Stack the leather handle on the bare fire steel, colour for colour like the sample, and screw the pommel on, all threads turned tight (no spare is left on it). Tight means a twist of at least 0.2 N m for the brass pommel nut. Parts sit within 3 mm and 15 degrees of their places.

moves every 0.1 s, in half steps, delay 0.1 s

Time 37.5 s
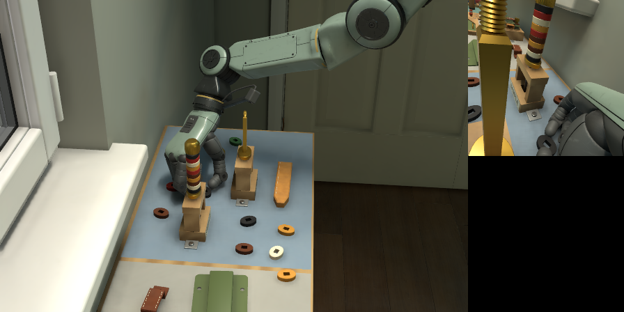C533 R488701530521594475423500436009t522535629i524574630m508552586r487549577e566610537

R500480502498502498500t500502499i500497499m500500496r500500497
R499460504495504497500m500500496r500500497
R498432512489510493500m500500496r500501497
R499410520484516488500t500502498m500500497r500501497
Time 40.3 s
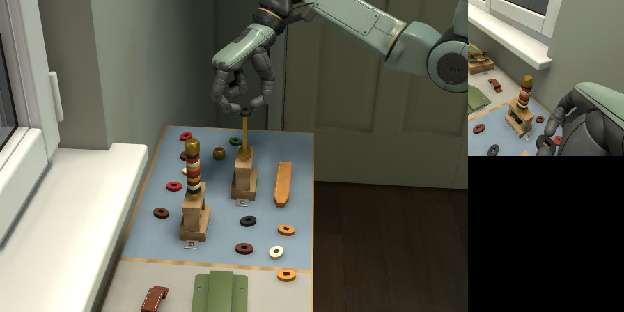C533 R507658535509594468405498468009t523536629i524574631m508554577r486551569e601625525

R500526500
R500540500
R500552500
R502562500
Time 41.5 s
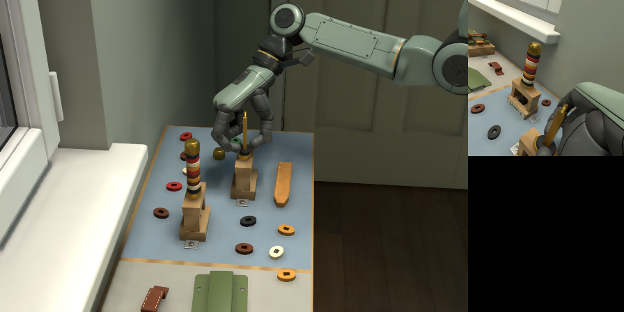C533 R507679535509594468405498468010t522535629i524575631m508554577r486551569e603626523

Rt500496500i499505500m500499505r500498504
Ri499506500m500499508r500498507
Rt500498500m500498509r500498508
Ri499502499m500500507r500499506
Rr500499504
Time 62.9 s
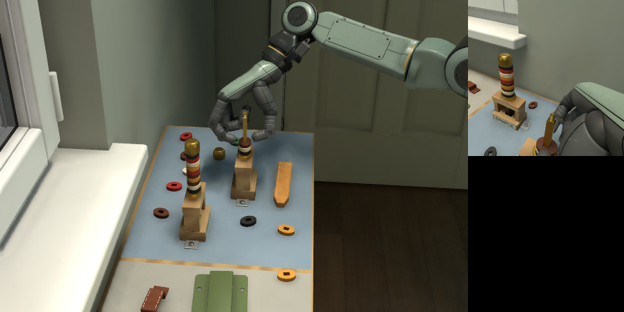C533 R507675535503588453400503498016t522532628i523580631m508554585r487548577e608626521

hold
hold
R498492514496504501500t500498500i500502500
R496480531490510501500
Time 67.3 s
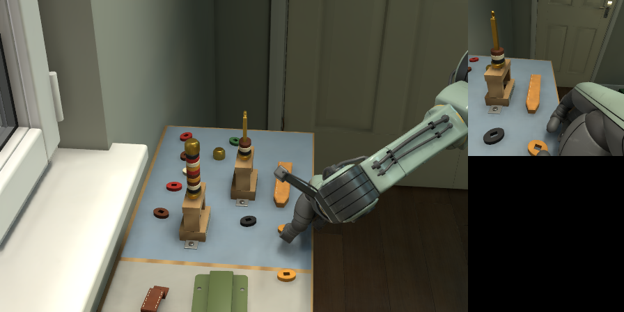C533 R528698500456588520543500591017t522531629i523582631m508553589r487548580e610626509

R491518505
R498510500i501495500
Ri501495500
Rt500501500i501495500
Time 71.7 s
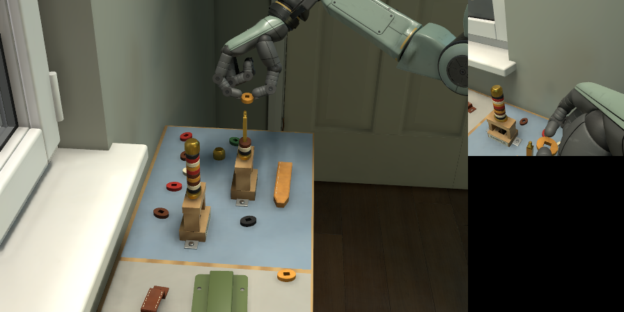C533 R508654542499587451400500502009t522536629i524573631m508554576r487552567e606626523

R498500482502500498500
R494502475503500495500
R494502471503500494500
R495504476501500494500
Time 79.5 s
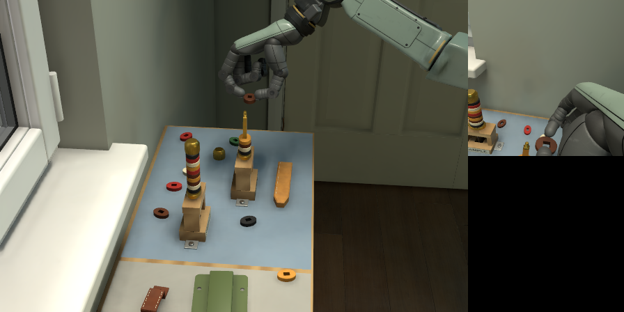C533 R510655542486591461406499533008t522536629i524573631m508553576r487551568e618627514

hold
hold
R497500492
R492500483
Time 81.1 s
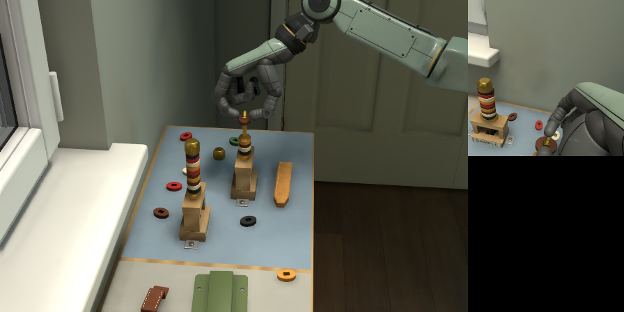C533 R507663535490591461404502528008t522536629i524573631m508554575r487552567e618627515

R500540500
R500524500
R500510500
R500504500t501506498i501493497
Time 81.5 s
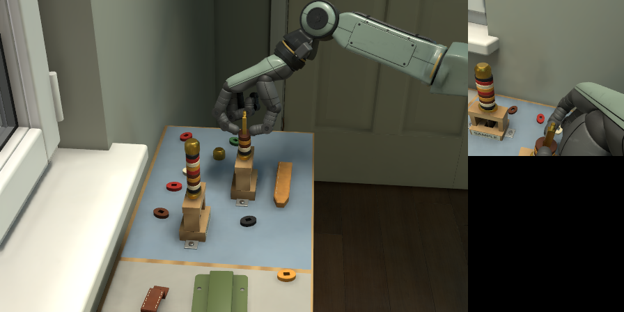C533 R507671535490591461404502528008t522536629i524573631m508554575r487552567e619627514

Rt500502499i500498499
Rt500499500i500501500
hold
Rt500498500i500502500
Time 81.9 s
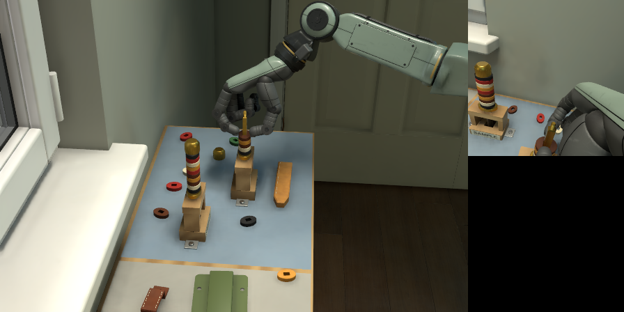C533 R507671535490591461404502528009t522536629i524573631m508554575r487552567e619627514

Rt500497500i499505500m500499503r500499503
Rt500496500i499506500m500499507r500497507
Ri499505499m500500508r500497508
Rt500499500m500500507r500498508
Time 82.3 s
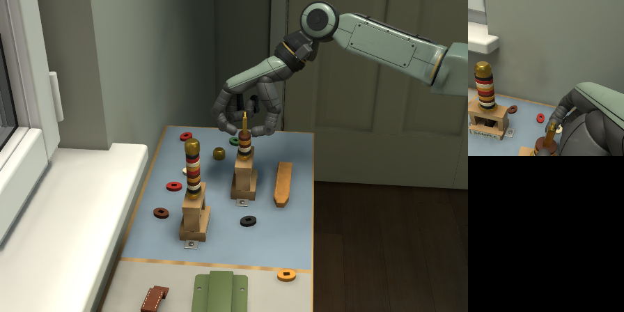C533 R507671535490591461404502528015t522532629i523579631m508553580r487549572e619627514

Rt500501500m500500506r500500506
Rm500499505r500500504
Rm500499504
hold
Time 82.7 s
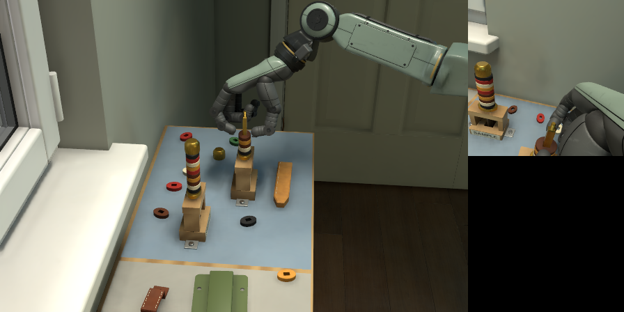C533 R507671535490591461404502528015t522532629i523581630m508553588r487548579e619627514

hold
R503500520496502501500t500498500i500501500
R503500540488506504500
R495510563477516509500t500499500
R483522583469524512500
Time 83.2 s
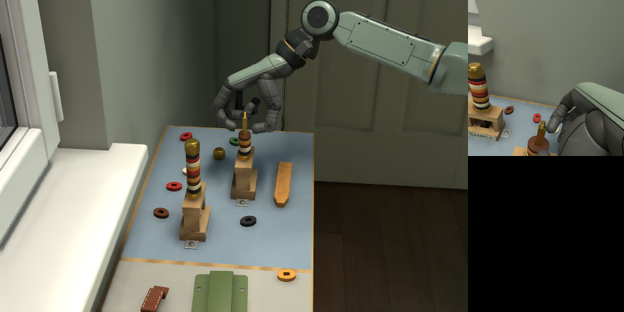C533 R507671539488590457405502530016t522531629i523581630m508552589r487548579e617627515

R471534595468528515500
R463542600474532516500
R455546601485536510500
R449546598496538503500
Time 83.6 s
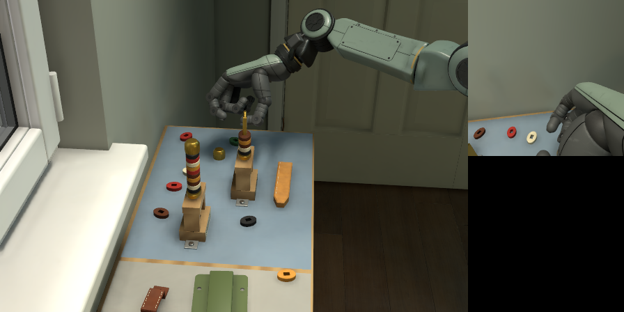C533 R500677559469576442413501549017t522531629i523582630m508552589r487548579e609626522

R444548592507536495500
R443550587515534490500
R448544574518526487500
R457538556518518485500
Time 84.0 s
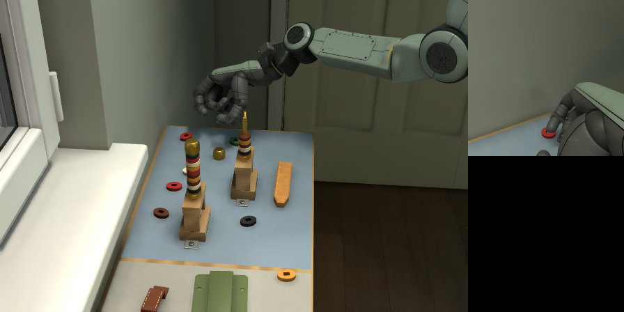C533 R488688580456577453428502570017t522531629i523582630m508552589r487548579e598624532

R470530534516510486500
R480520515513506488500
R490510503
hold
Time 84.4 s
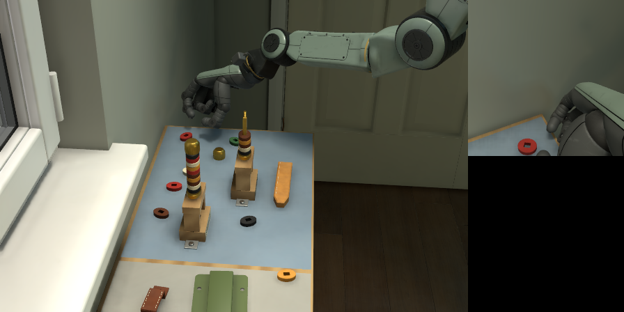C533 R481695590461585465435501576017t522531629i523582630m508552589r487548579e589620538

hold
R498498498502500500500
hold
R500500500
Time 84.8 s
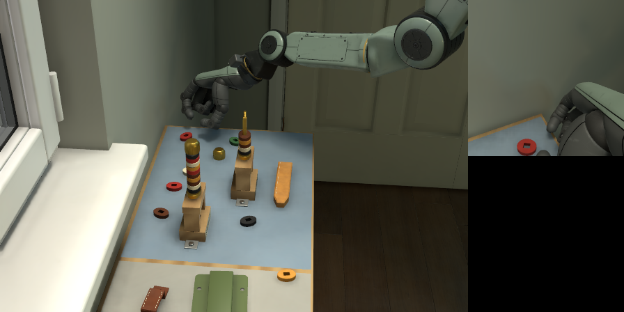C533 R481695590461586466435500576017t522531629i523582630m508552589r487548579e589620537

R500502498
R491504491
R479508483
R473514478500502500500
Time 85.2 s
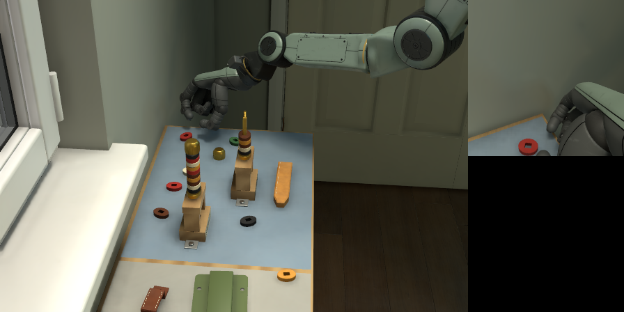C533 R480696589461586466435500576017t522531629i523582630m508552589r487548579e589620537

R473522478t500502500i500499500
R482522484t500505500i500495500
R491518493
R498510498i500495500
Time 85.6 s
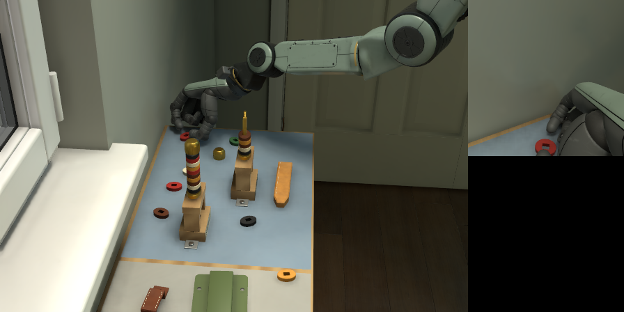C533 R475700584461586467436501577014t522533629i523580630m508552589r487548579e584619538

Ri501495500
R502500500t500501500i501495500
Rt500502500i501495500
Rt500500499i500499499
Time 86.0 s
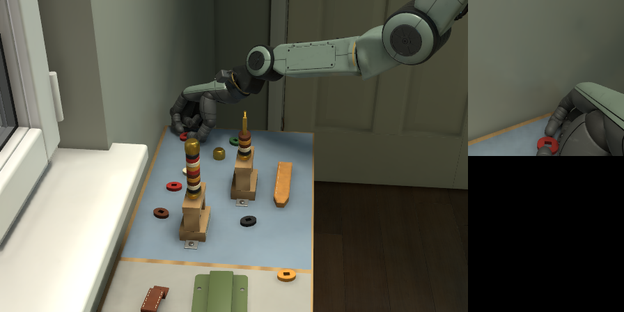C533 R475701584461586467436500577008t522536629i524574631m508552589r487548579e584618538

Rt500503498i500497498m500500498r500500498
Rt501506497i501494497m500499496r500500496
Rt501507497i501493497
R500498500t501508497i502492497m500500496r500500496
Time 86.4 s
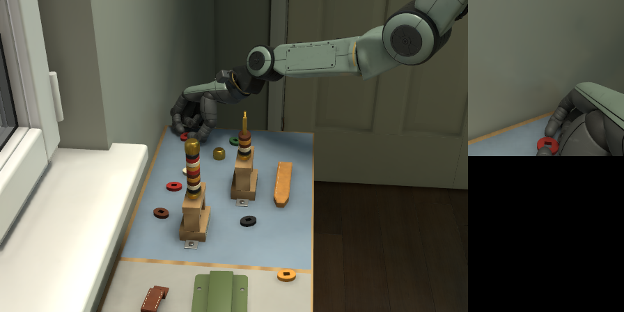C533 R475701584461586467436500577008t522536629i524573630m508552587r487548577e584618538

R503484495497498505500m500500496r500500497
R511468488493496509500m500500496r500500497
R523452475488492514500t501509496i501492496m500500496r500501497
R535438459482488519500
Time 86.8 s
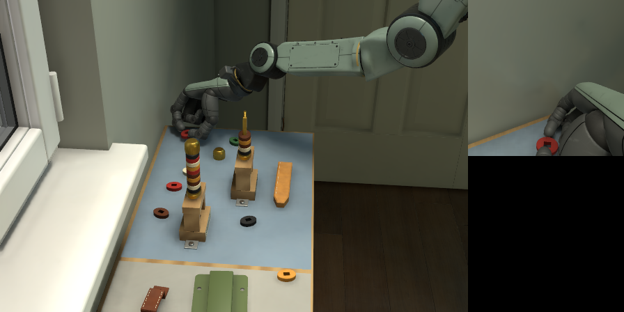C533 R476698583459584464435500576007t522536629i525573631m508552582r487548573e587620537

R545428447481484521500m500500496r500501497
R550424437480480519500
R553426432484474514500m500501497r500501497
R555428430491468507500
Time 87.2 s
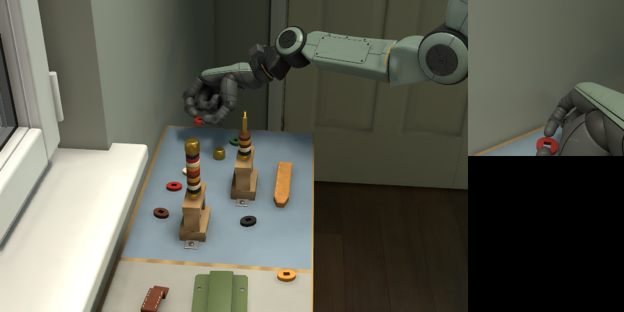C533 R485682571453572449427500568007t523536629i525573631m508552578r487550570e600625529

R557430428498466500500
R557432430504466497500m500502499r500502499
R557432430511466492500
R554434434519468489500
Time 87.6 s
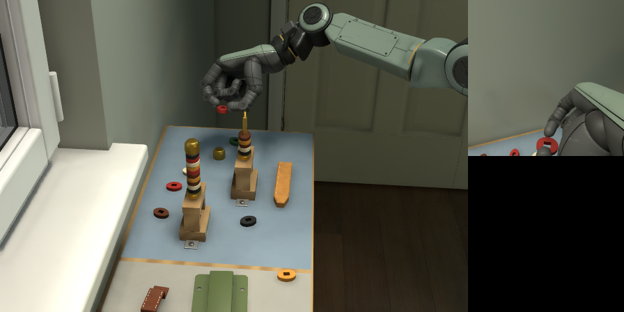C533 R498667555465571439413499549008t523536629i525573631m508553576r487551568e610626521

R545446443523474489500
R532462455521480491500
R518478471517484492500
R506490483511488494500
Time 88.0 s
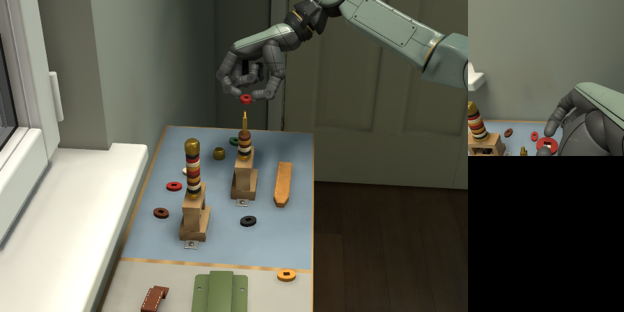C533 R508655543481582447405499532009t523536629i525573631m508555576r487552567e616627516

R499498494506494497500
R500500500
hold
hold
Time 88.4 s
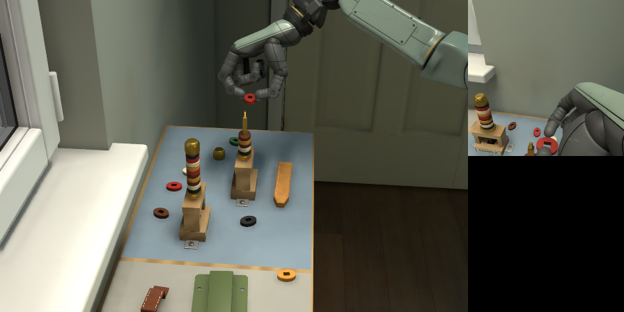C533 R509654541486586451404500528009t523536629i525573631m508555576r487552567e615627516

R494500485
R486502472502500498500
R486504470
R489508475
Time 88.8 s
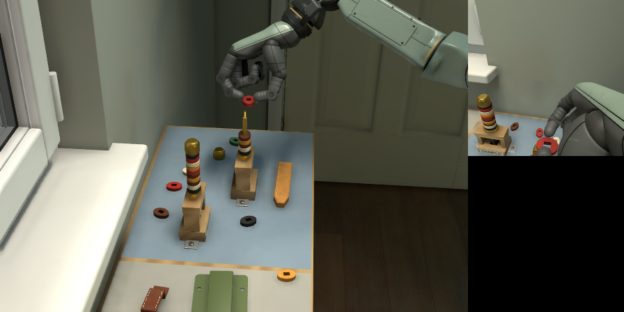C533 R508654538487586451404501527009t523536629i525573631m508555576r487552567e616627516

R496512486500502498500
R499512496
R500514502500500500500
R500518502
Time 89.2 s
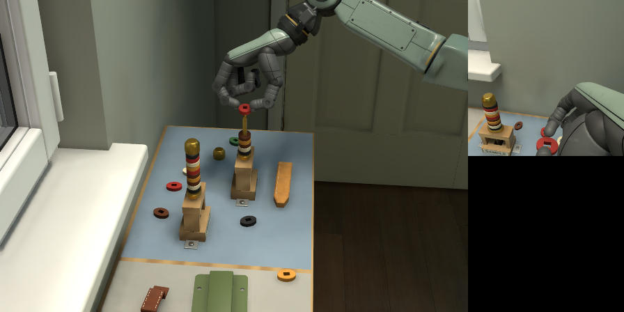C533 R507657535488586451404502528009t523536629i525573631m508555576r487552567e616627515

R500522500
R500528500
R500538500
R502544500
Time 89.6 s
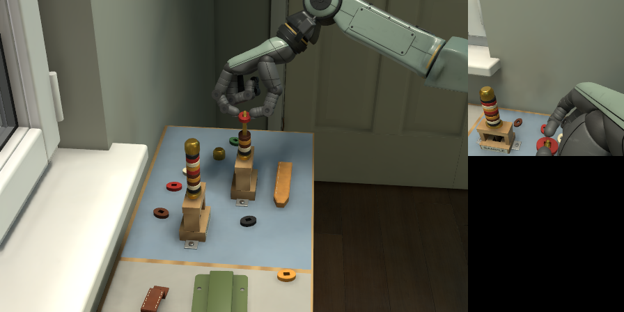C533 R507662535488586451404502528009t523536629i525573631m508555576r487552567e617627515

R500532500
R500516500t501507497i501494497
R500506500t500502499i500498499
Rt500499500i500501500
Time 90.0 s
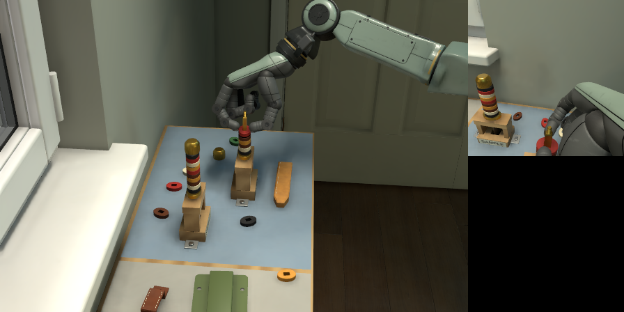C533 R507669535488586451404502528009t523536629i525573631m508555576r487552567e618627515

R500500500
Rt500498500i500501500
Rt500497500i499505500m500499505r500498504
Rt500496500i499506500m500499507r500498506
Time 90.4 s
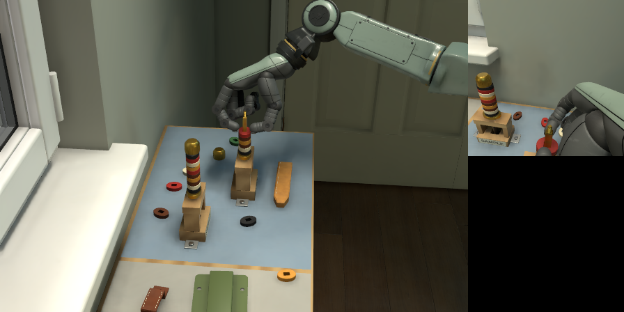C533 R507669535488586451404502528010t523535629i525574631m508555576r487552567e618627514

Rt500498500m500500507r500499506
Rm500500507r500499507
Rm499499506r500499506
Rm499499505r500498505
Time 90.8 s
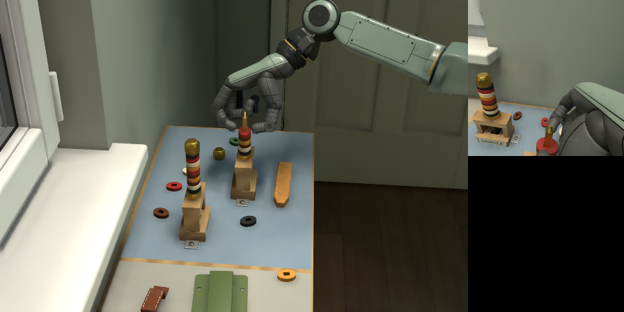C533 R507669535488586451404502528016t523532629i524580631m508554584r487550574e618627514

Rm500499503r500499503
hold
hold
R504494516498502500500t500499500i499502500
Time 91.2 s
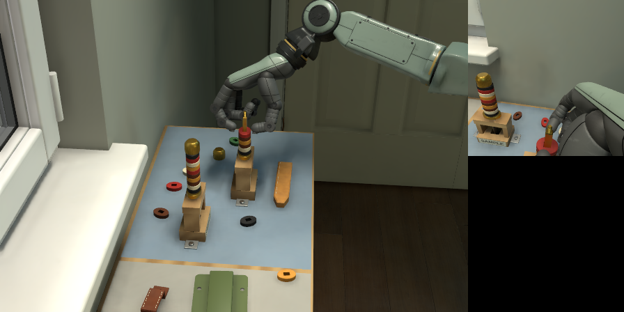C533 R507669535488586451404502528015t522532629i524580631m508552589r487548580e618627514

R508484529496506503500
R506468527492514503500
R502450514487522506500
R490432489481530509500
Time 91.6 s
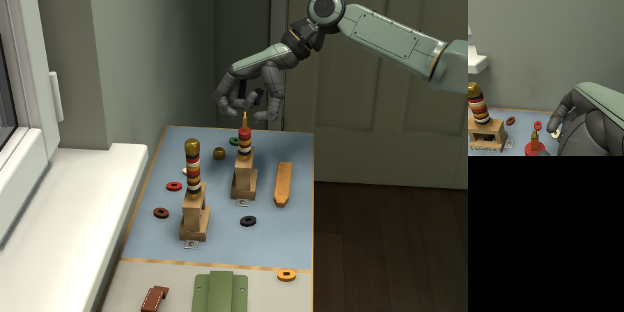C533 R508663540482584449406502535017t522531629i523582631m508552589r487548580e618627514

R477420467479534511500
R466424444480534513500
R456436429484530512500
R455454423487526510500
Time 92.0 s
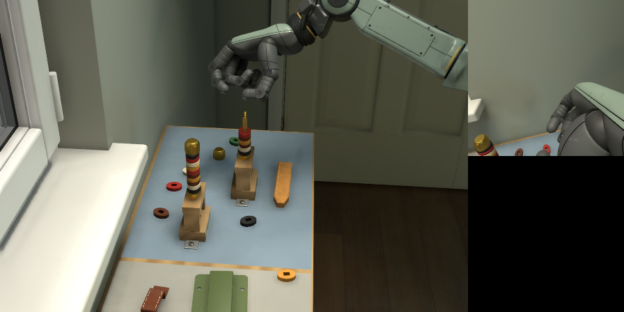C533 R501647531462574444418501557017t522531629i523582631m508552589r487548580e624627511

R457472425491522507500
R464484426493518507500
R476498427495518505500
R486510427496518503500
